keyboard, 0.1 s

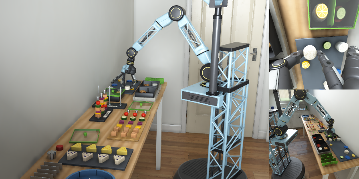R -66 742 2770, -17 98 5, -94 -18 28, 40, tips 0 -46 176, 30 114 166, 0 17 190, -30 117 164. Base. Camera 1688, 0 27 96, 100 0 0

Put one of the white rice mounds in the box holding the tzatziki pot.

> d1 r9 x15
